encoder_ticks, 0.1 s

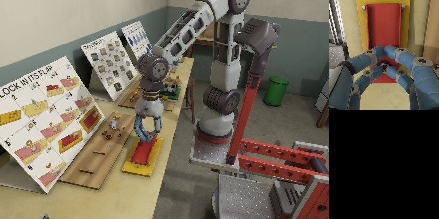R joints -48 6 124 5 47 46, 583 320 64, 0 9 -100, 100 -1 0, 0, tips 18 -6 146, 18 7 146, -18 9 147, -18 -9 146. Torso joints 245. Base. Camera 440 942 539, 12 -86 -49, -98 -19 8
1497,2115,3457,2100,2578,2572,0,18,-6,146,18,7,146,-18,9,147,-18,-9,146,245,0,0,2048

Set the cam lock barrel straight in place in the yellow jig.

1492,2120,3452,2097,2574,2592,0,18,-3,145,18,3,145,-18,5,144,-18,-4,144,245,0,0,2048
